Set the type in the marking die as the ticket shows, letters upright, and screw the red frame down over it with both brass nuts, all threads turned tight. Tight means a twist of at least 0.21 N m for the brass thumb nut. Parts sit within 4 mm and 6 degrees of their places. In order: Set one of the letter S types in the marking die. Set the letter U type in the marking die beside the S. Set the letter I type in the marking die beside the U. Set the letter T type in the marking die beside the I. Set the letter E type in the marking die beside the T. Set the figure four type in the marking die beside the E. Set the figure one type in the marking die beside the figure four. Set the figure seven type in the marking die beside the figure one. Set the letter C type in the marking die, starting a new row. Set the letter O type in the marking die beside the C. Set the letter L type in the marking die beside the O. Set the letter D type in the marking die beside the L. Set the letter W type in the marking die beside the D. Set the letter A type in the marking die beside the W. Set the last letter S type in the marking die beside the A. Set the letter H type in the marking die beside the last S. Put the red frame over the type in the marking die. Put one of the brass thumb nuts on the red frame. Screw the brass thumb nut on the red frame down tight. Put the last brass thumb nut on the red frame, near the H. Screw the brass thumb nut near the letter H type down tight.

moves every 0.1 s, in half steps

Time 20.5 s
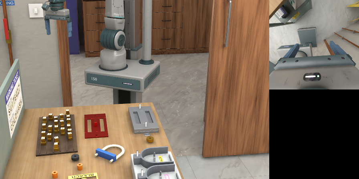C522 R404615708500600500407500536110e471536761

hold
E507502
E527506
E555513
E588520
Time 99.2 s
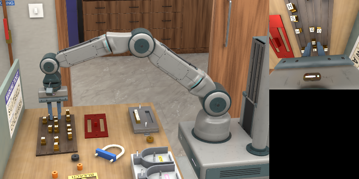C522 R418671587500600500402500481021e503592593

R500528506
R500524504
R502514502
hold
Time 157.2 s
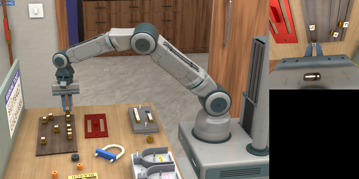C522 R425672612500600500402500481012e507588592

R528436499
R556432497500502500500
R590452494
R614478491500502498500
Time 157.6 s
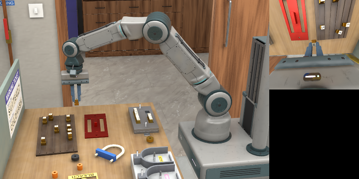C522 R439661611499600500402499481012e518578591

R628496491500502498500
R630498491
R630498491500502498500
R630500491498504498500
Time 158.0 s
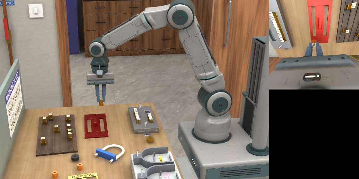C522 R465661609500600500401500483012e540565592

R630500491
R630500491500502500500
R630498491
R628500491500502498500
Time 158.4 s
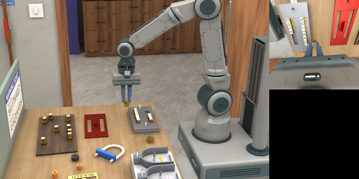C522 R489661608499600500401499484012e564557596

R618504493
R602510492500502498500
R572520494
R542528497
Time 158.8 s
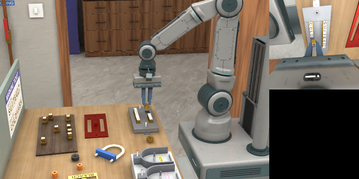C522 R511664607500600500401500486012e583557600

R516522498
hold
hold
hold
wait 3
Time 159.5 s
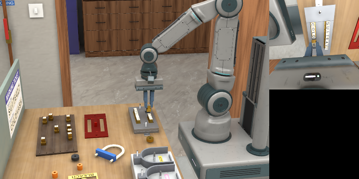C522 R512666606500600500401500486012e583557600

R498516500500502500500
R498532500
R500536500500502500500
R502528498
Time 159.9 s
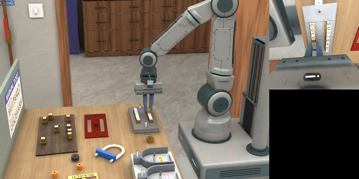C522 R512671606500600500401500487012e579556599

R502520496
R500518494
R500512496
hold
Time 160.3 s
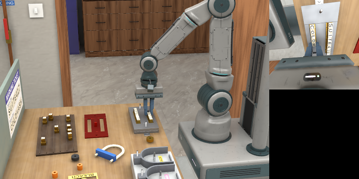C522 R512674606500600500401500487012e576556598

hold
R500502498500500500510
R500502498500500500509
hold
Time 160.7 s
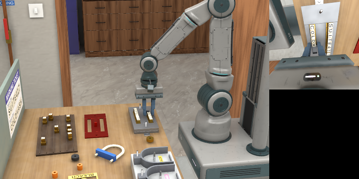C522 R512674606500600500401500487023e576556598

hold
R500496502
R498476500
R494454500
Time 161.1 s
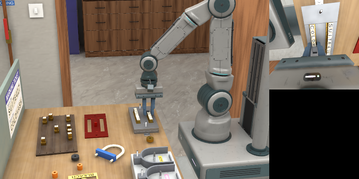C522 R512673605500600500401500487021e578556599

R470436497500502500500
R442436497500504500500
R404458494500506500500
R382482493500506500500
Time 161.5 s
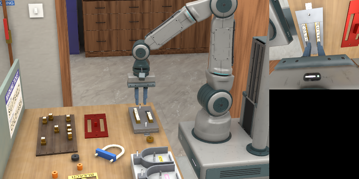C522 R501661605499600500401500489021e575556598

R368498491500506500500
R366502491500508500500
R366502493500508500500e379530463
R366502493500508500500
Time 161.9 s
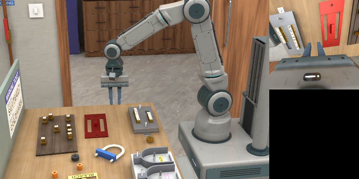C522 R474661603501600500400501495021e550561591

R366500491500508502500
R368500493500508502500
R366500493500508502500
R366502491500508502500
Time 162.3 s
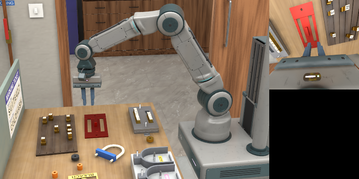C522 R446661601501600500400501500021e527571587

R366502491500506502500
R368502493500506502500
R378506493500506502500e402600502
R394512494500506502500
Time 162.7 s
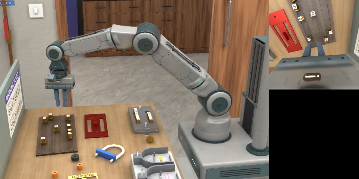C522 R420661599500600500400500505021e506590587

R426524494500504502500
R456532499
R482522500
hold
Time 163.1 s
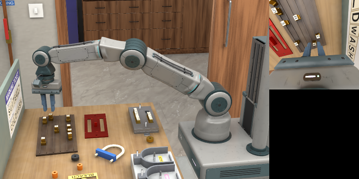C522 R409667598500600500400500506021e496603589

hold
hold
hold
hold
hold
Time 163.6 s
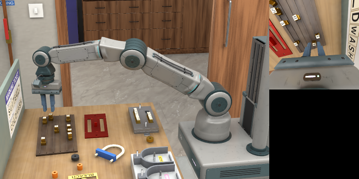C522 R409666598500600500400500506021e497603589

R500518508
R502534512500498498500
R502542512
R500534504500498500500
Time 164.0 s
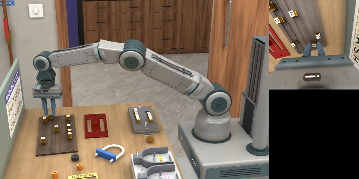C522 R409673600501600500400501506021e496604589

R500520500
hold
hold
R500500500
R500500500500500500479
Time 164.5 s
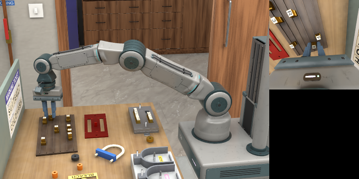C522 R409674600500600500400500505021e496604589

hold
hold
hold
R500496500
R500476500
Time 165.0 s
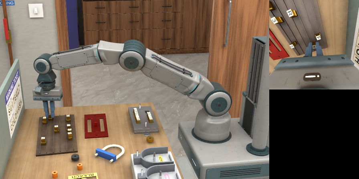C522 R409674600500600500400500505012e496604589

R508452500500506500500
R534434503500530500500
R564434505500554500500
R592454508500576500500
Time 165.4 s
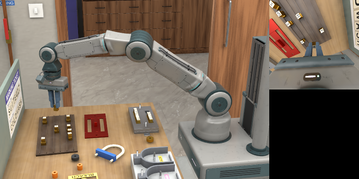C522 R418662601500600500405500531012e502595588

R606482510500588500500
R612496511500594500500e583424464
R612498511502594500500
R612498509500594498500
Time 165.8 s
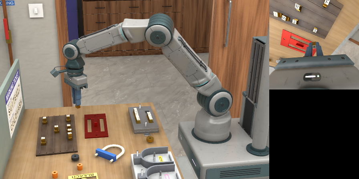C522 R440661603499600500444499583012e520578581

R612500511500594498500
R612500513500596498500
R612500511500596498500
R610498510500594500500
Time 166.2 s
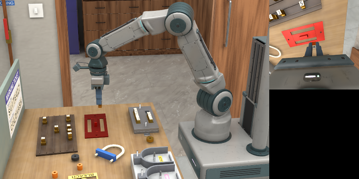C522 R463661605500600500508500600012e537567579

R610498510500594500500e590460508
R612498509500594498500
R610500508500594498500
R604500510500590500500
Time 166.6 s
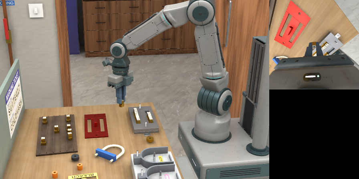C522 R486661607500600500568500573012e557559584

R600500510500586500500
R600502508500584498500e607492626
R602506508500586498500e605504612
R584514508500566500500e580508570
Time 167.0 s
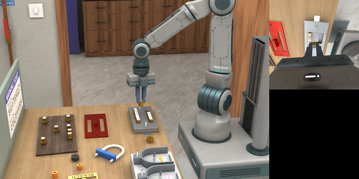C522 R506662609500600500597500523012e579557608

R556526503500538500500e541506529
R526526501e510502506
hold
R502502502
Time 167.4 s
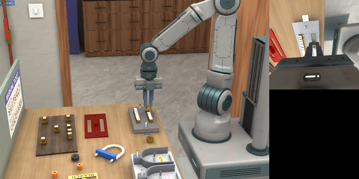C522 R512666609500600500599500514012e584558612

R500500502500502500500
hold
hold
hold
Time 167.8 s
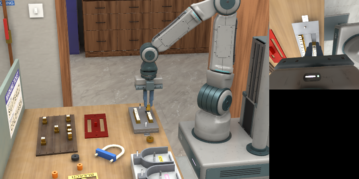C522 R512666610500600500599500513012e584558612

R498514500
R500530500500502500500
R500534500
R500526498
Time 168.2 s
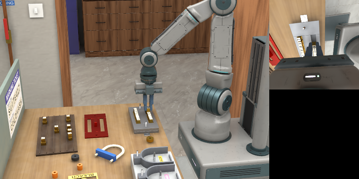C522 R512671609500600500599500512012e580557608

R500520496
R500518494
R500512496
hold
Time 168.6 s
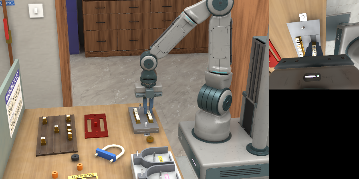C522 R512674609500600500599500512012e577557605

hold
R500502500500500500510
R500502500500500500509
R500496500
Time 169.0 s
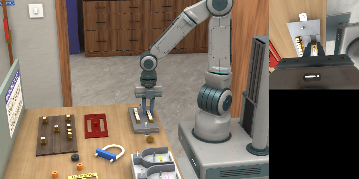C522 R512675609500600500599500512021e576557605

R500476498
R496454496500496500500
R474438487500484500500
R447436475500470500500
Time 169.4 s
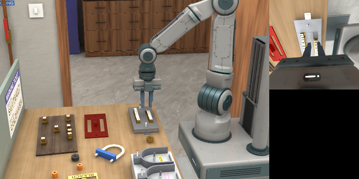C522 R508665607500600500598500519021e582557609

R415458458500454500500
R393482446500440500500
R381498439500432500500
R379500439500432500500
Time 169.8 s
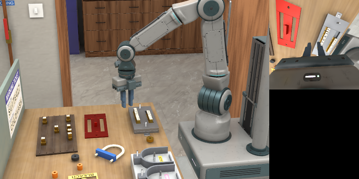C522 R487661596500600500582500558021e565557591

R381500443500432500500
R381502443500432500500
R381502441500432500500e405548436
R381502441498432502500e407552450
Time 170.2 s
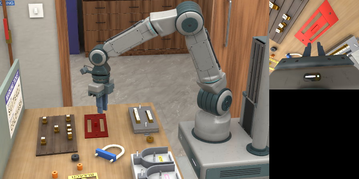C522 R463661583501600501546499589021e544565573

R379500439498432502500
R381502443500432500500
R391506448500438500500
R405514454500448500500
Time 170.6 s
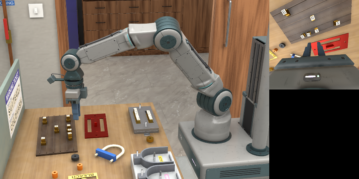C522 R439662571501600501501499600021e525577567

R435522469498468502500
R460530483498486502500
R484520494
hold
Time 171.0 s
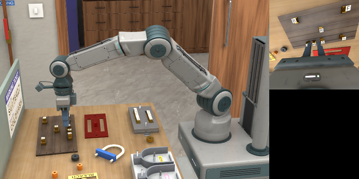C522 R432666568501600500491500600021e517585566

R500500500
hold
hold
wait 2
R500500500500500500496
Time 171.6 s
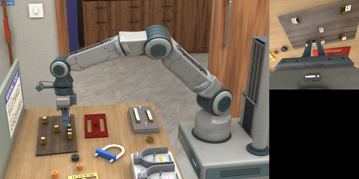C522 R432666568500600500491500600021e517585566

hold
hold
hold
R502506500500498500500
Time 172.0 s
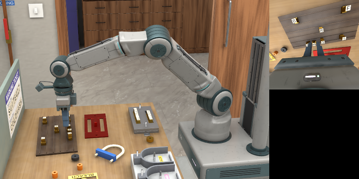C522 R432667568500600500491500600017e517585566

R504518500
R506526498500496500500
R506526498
R504520500
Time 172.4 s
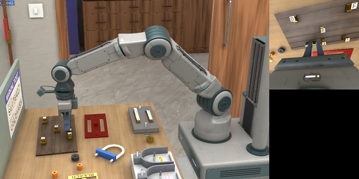C522 R433671568500600500489500599017e516585566

R502516500
R500516500
R500514500
R500510502
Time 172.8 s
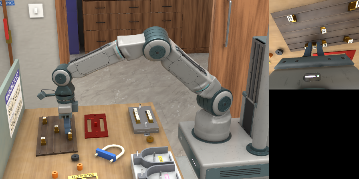C522 R433674568500600500489500599017e516586565

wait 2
R500500500
hold
R500500500500500500483
hold
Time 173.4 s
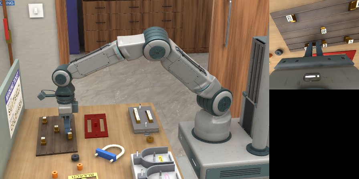C522 R433675568500600500489500599012e516586565

hold
hold
R500488500
R500466500
R514442508500508500500
